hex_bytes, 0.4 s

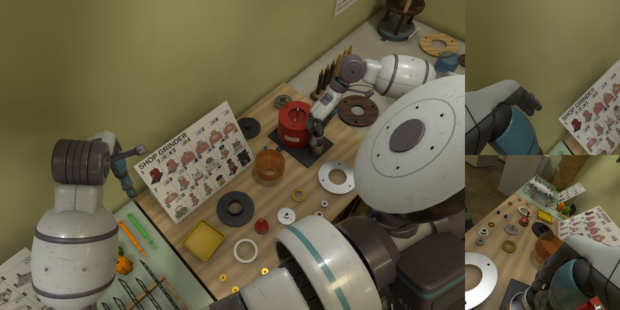R 247 1038 756, 0 100 0, -84 0 -54, 0, tips 22 46 154, 34 65 155, 9 68 155. L -342 699 411, 0 100 0, 45 0 -89, 119, tips 21 14 152, 30 -130 154, 6 -130 154. Base. Camera 1208, -7 85 53, 100 9 0

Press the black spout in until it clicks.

7FC8068A0800800800FFF8008497EA7F47C47F48007EB7F5800800800800800800000800800800800800800800800800800800800
